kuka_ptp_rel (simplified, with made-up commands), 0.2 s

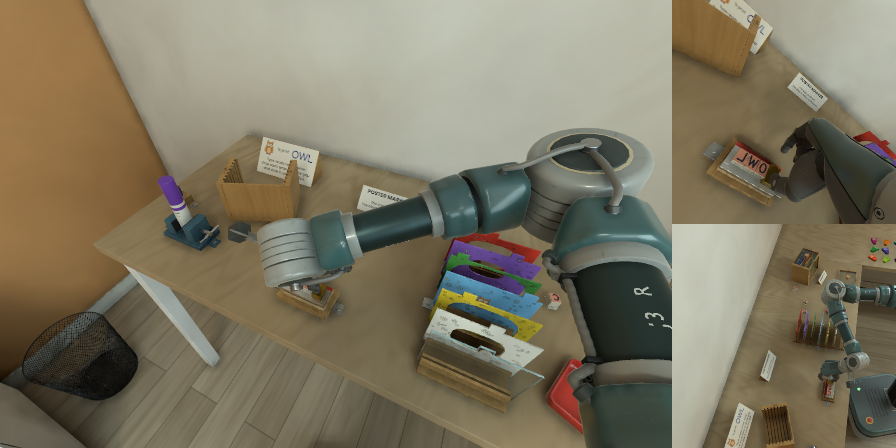R joints 97 14 -106 115 -121 95 -55, 462 49 863, 0 0 -100, 93 -38 0, 20, tips 16 22 124, 16 72 125, 6 43 69, -10 41 60, -22 40 55. Torso joints 612. Base. Camera 135 4 1337, 71 4 -70, 6 -100 0

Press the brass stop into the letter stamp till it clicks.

PTP_REL {A1 -0.32, A2 0.39, A3 -0.51, A4 -0.44, A5 -0.67, A6 -0.67, A7 -0.44}
GRIP(21.2)
SET_index({index_x -1.1, index_y -0.5, index_z -0.1})
SET_middle({middle_x 0.0, middle_y -0.1, middle_z 2.7})
SET_ring({ring_x 0.1, ring_y -1.7, ring_z 4.2})
SET_little({little_x 0.4, little_y -0.6, little_z 1.6})
